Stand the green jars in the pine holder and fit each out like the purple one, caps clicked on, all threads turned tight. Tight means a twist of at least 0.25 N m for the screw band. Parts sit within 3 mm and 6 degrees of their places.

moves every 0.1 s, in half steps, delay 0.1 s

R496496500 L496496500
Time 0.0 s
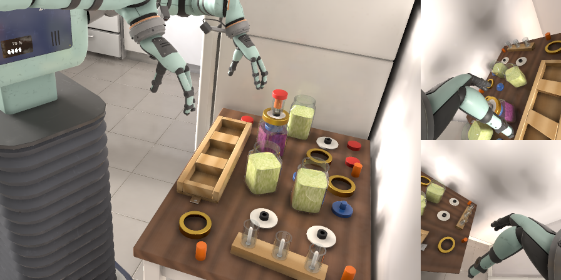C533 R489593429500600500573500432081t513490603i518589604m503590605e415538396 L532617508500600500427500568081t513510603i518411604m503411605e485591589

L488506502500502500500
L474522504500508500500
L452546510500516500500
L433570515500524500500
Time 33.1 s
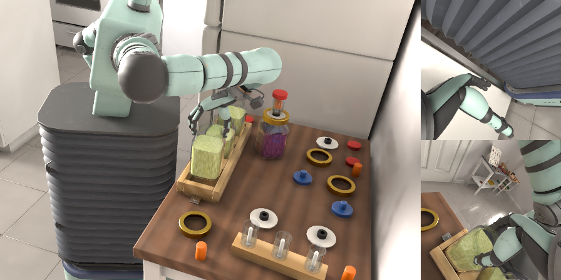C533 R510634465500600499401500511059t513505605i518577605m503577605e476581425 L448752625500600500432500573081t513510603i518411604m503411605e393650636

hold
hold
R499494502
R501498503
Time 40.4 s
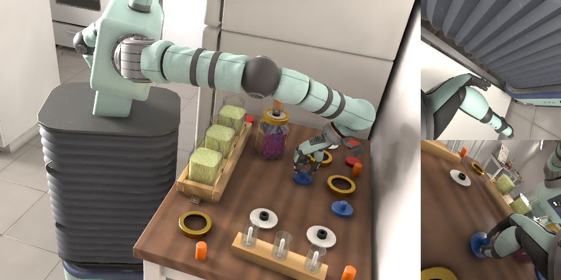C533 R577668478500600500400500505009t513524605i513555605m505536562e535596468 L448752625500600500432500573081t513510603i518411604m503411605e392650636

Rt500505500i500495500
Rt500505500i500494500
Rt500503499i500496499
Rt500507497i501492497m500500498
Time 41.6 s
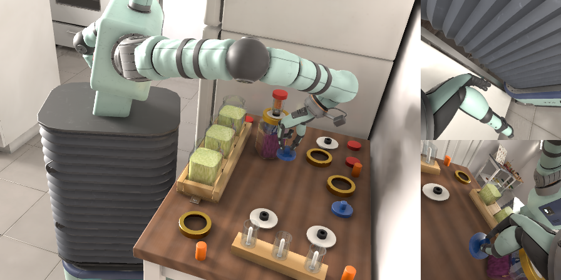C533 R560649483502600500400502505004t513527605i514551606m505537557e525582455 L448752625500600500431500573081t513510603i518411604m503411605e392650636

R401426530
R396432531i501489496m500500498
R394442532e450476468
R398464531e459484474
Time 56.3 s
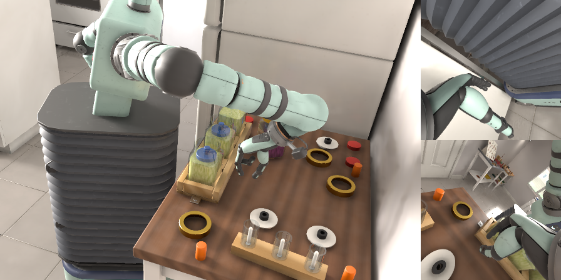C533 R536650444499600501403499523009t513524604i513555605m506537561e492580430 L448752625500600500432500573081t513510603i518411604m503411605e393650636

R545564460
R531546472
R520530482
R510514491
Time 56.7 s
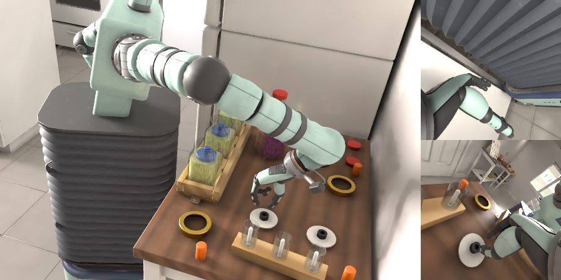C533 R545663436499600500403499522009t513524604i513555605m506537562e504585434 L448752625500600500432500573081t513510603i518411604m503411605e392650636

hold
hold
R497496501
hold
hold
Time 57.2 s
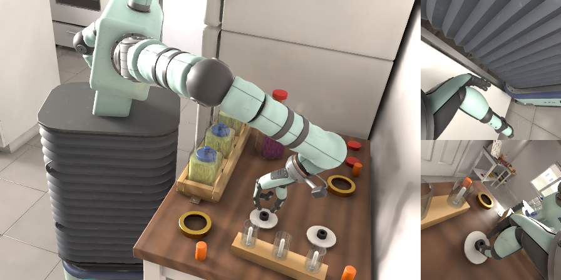C533 R546664436500600500403500522009t513524604i513555605m506537562e506586435 L448752625500600500432500573081t513510603i518411604m503411605e392650636

R497508501t500494500i500506500
R497518503t500488500i500512500
R498520504t500488500i500512500
R499518502t500491500
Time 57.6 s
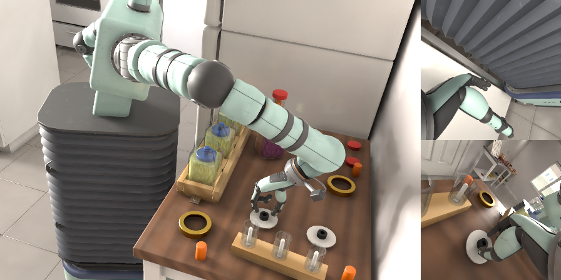C533 R546667436500600500403500522019t513517604i513562606m506537562e507588435 L448752625500600500432500573081t513510603i518411604m503411605e392650636

R497510501
hold
hold
hold
hold
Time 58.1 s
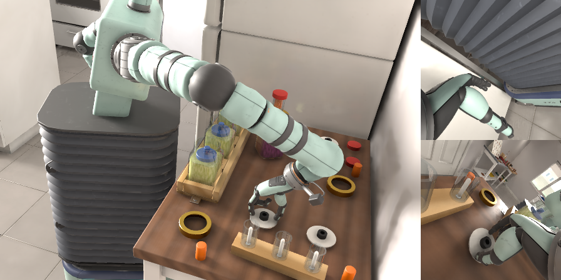C533 R546670436500600500403500522028t513511604i513567605m506537562e508589435 L448752625500600500432500573081t513510603i518411604m503411605e392650636

hold
R499498502t500506500i500495500
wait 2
R498496499t500504500i500495500
Rt500504500i500495500
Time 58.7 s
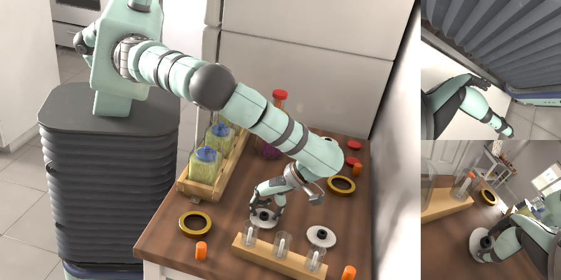C533 R546670436500600500403500522021t513516604i513563606m506537562e508589435 L448752625500600500432500573081t513510603i518411604m503411605e392650636

Ri500495500
Rt500504500i500495500
Rt500504500i500495500
Ri500495500
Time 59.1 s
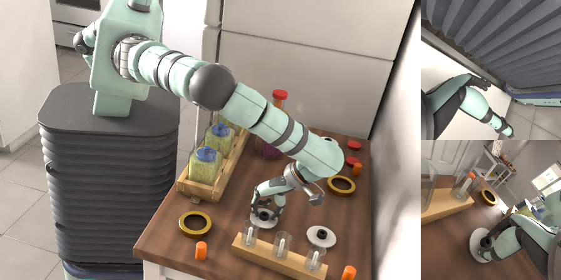C533 R546670436500600500403500522014t513520604i513557606m506537562e508589435 L448752625500600500432500573081t513510603i518411604m503411605e392650636

Rt500504500i500494500
Rt500504500i500494500
Rt500501500i500497499
Rt500506499i501494498m500500499
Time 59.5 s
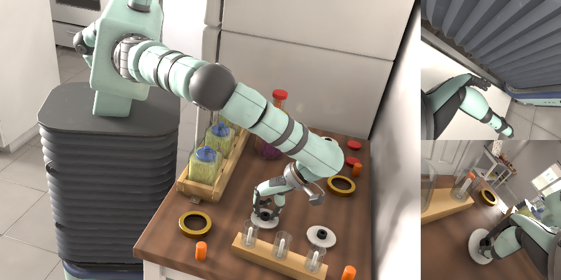C533 R546670436500600500403500522010t513522605i513553606m506537562e508589435 L448752625500600500432500573081t513510603i518411604m503411605e392650636

R497494501t500510497i501491496m500500497
R497480503t500512497i501490497
R493462506t501513497i502489497m500500497
R477440519t501512497i502489497m500500497
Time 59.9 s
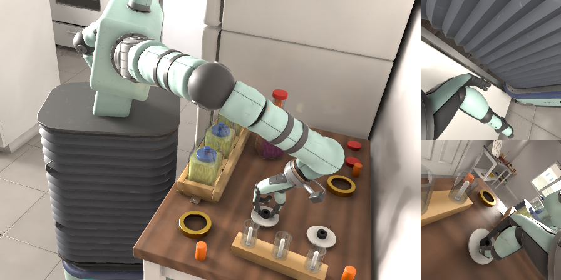C533 R545667436500600500403500522009t513523604i513552605m506537559e507588435 L448752625500600500432500573081t513510603i518411604m503411605e392650636

R461422531
R448414541m500500497
R441414547
R441414549
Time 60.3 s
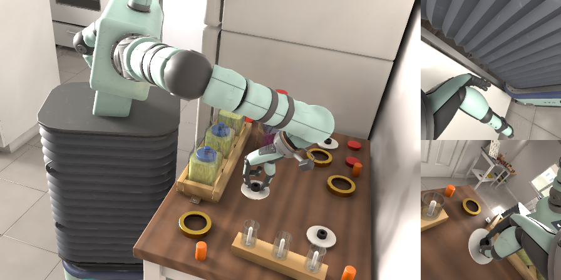C533 R538653442501600500402501522008t513523604i513552606m506537557e496581431 L448752625500600500432500573081t513510603i518411604m503411605e392650636

R440418551m500500498
R431434556
R425454560
R428474559m500501498
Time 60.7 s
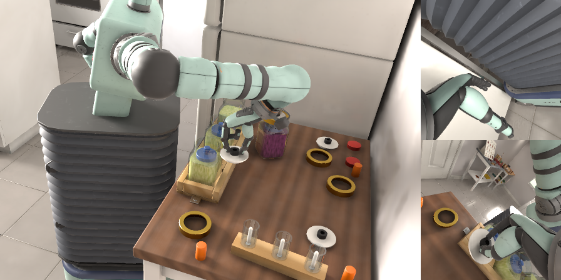C533 R523635455501600499402501522008t513523604i513552606m506537554e482580426 L448752625500600500432500573081t513510603i518411604m503411605e393650636

R435492551
R452500538
R468502526
R484502513
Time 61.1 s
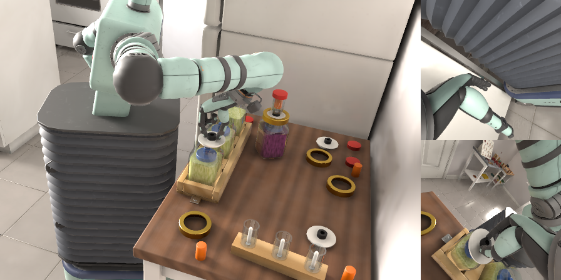C533 R510634464501600499402501522009t513523604i513552606m506538552e474582424 L448752625500600500432500573081t513510603i518411604m503411605e393650636

hold
R499496502
R499496502
hold
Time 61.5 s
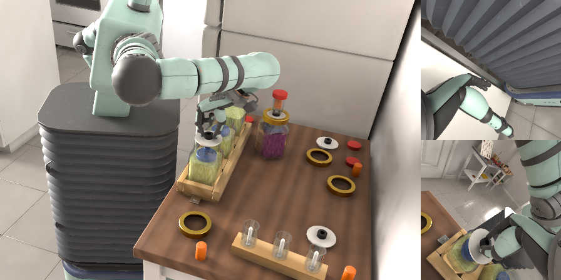C533 R509635465500600500403500522009t513523604i513552606m506538552e474582424 L448752625500600500432500573081t513510603i518411604m503411605e393650636

hold
R497498501
R495502502
R495512502
R497518501
R498512499
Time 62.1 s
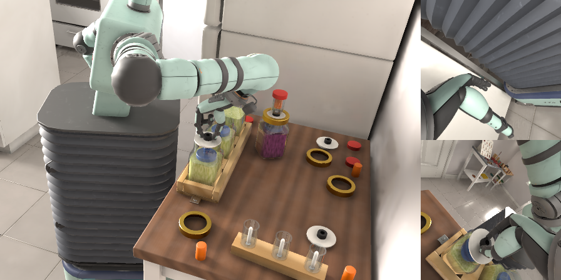C533 R509636466500600500403500522009t513523604i513552606m506538552e474583424 L448752625500600500432500573081t513510603i518411604m503411605e393650636

hold
R499498502
hold
hold
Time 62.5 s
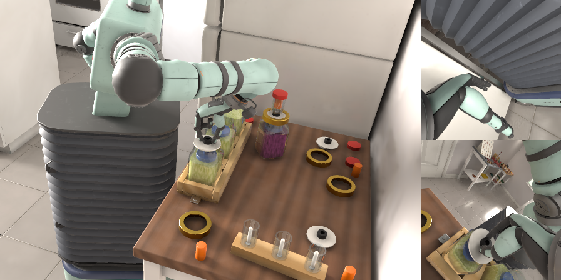C533 R509638466500600500403500522009t513523604i513552606m506538552e474583424 L448752625500600500432500573081t513510603i518411604m503411605e393650636

R498496499t502508498i501491497
Rt500503499i500497499
Rt500499500i500501500
R499494502t499499500
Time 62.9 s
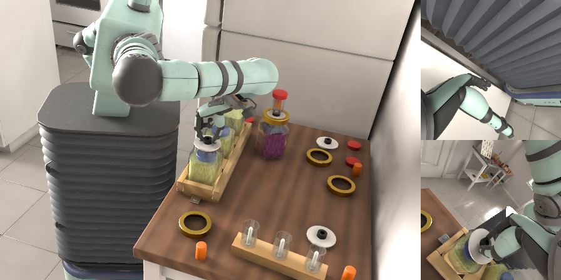C533 R509638465500600500403500522010t513523605i513552606m506538552e474583424 L448752625500600500432500573081t513510603i518411604m503411605e393650636

Rt499498500i500502500
R497492501t500498500i500502500
R498476499t500495500i500507500m500500502
R503464497500498500500t500490500i500512500m500499505
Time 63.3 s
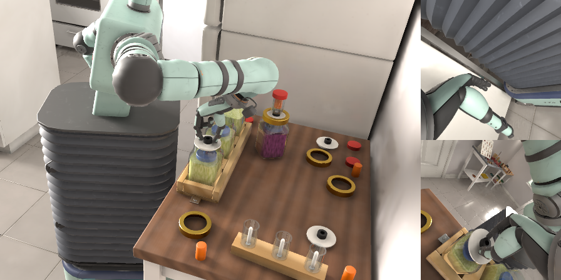C533 R509637465500600500403500522013t513521605i513555606m506538552e474583424 L448752625500600500432500573081t513510603i518411604m503411605e393650636

R520470489500488500500t500490500i500512500
R542484476500474500500t500494500m499500505
R569508459500460500500m499500505
R586528449500450500500m500500505e572476525
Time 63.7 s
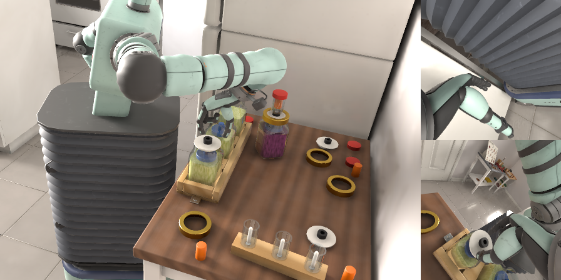C533 R514632462500600500401500513028t512512605i513567606m506537557e477581425 L448752625500600500432500573081t513510603i518411604m503411605e393650636

R593542443498446499500e576474531
R594544441497444497500e572480534
R591546443499444497500
R591548443499444497500
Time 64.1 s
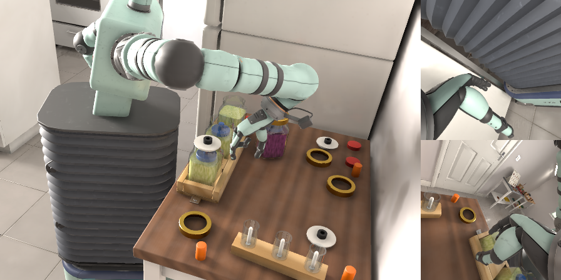C533 R534641450499600501404499473029t513511605i513568606m506537562e494576432 L448752625500600500432500573081t513510603i518411604m503411605e393650636

R591548443499444497500
R594548441499442497500
R594548441499442497500
R590546444498444495500
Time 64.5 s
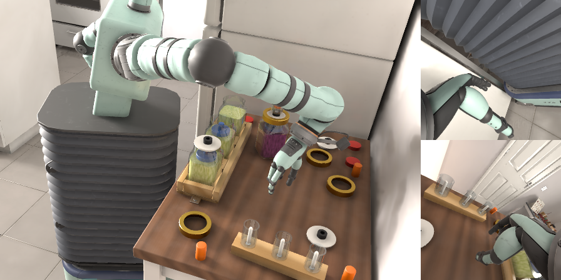C533 R555652438499600501423500436029t513511605i513568606m506537562e508578439 L448752625500600500432500573081t513510603i518411604m503411605e392650636

R582542449498450495500
R570536456499456497500
R552526468499468497500
R533516479499478497500
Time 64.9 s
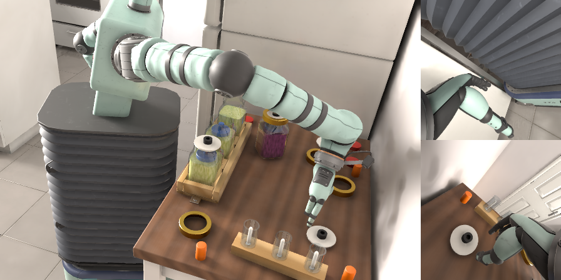C533 R573662426499600501452500412029t513511605i513568606m506537562e518586445 L448752625500600500432500573081t513510603i518411604m503411605e392650636

R515506489
R503500497499496497500
hold
hold
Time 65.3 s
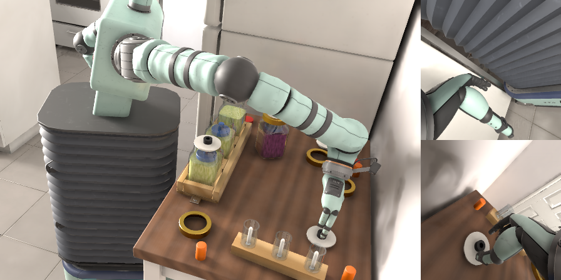C533 R578664423499600500461500408029t513511605i513568606m506537562e520589446 L448752625500600500432500573081t513510603i518411604m503411605e392650636

R497506501t500503500i500498500
R497518501t500505500i500495500
R497522501t500505500
R497520501t500505500i500495500
